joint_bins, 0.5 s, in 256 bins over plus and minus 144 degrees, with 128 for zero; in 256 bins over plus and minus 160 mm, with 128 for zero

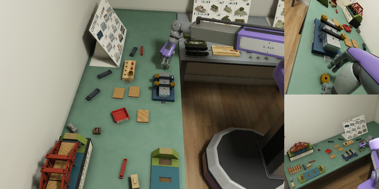R joints 35 77 229 37 -82 -102, 662 -289 38, 0 0 -100, 50 86 0, 36, tips 15 22 122, 24 73 123, 6 73 123, -9 31 78, -18 32 70. Torso joints 702. Base. Camera 758 807 975, 3 -66 -75, -100 -7 2

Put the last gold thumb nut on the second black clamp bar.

128 127 133 128 129 127 100 128 128 128 128 128 128 128 128 128 128 128 128 128 128 128 128 128 128 128
